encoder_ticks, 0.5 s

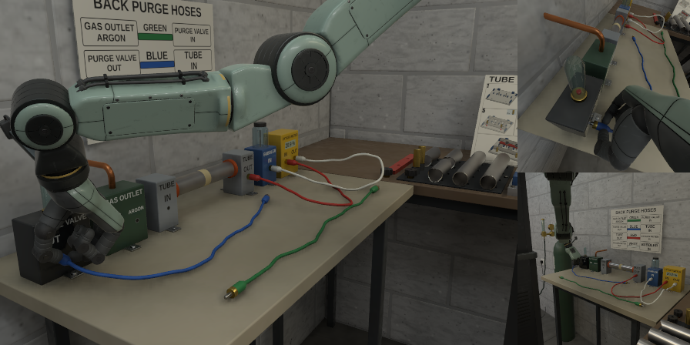R joints -65 46 43 -22 -98 159, 450 560 896, 29 34 -89, 6 -94 -34, 4, tips 22 40 128, 24 71 131, 8 54 75, -14 52 68. Torso joints 723. Base. Camera -216 832 1207, 66 -71 -25, -73 -68 -1
1307,2571,2536,1801,935,3858,4,22,40,128,24,71,131,8,54,75,-14,52,68,723,0,0,2048

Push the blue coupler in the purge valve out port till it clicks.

1282,2505,2641,1764,929,3825,7,22,38,129,23,74,131,8,52,83,-14,51,74,723,0,0,2048
